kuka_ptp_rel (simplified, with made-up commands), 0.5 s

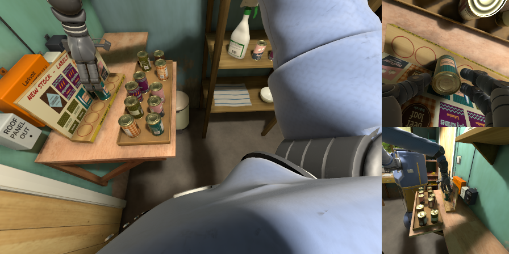R joints 118 17 -108 105 -61 21 10, 708 114 107, 2 21 -98, -99 14 1, 53, tips 0 -38 176, 15 37 178, -15 38 178. Torso joints 548. Base. Camera 120 -33 500, 49 -23 -84, -42 -91 0

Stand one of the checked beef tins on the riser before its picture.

PTP_REL {A1 3.16, A2 0.32, A3 1.29, A4 0.97, A5 -2.72, A6 2.25, A7 5.51}
GRIP(53.6)
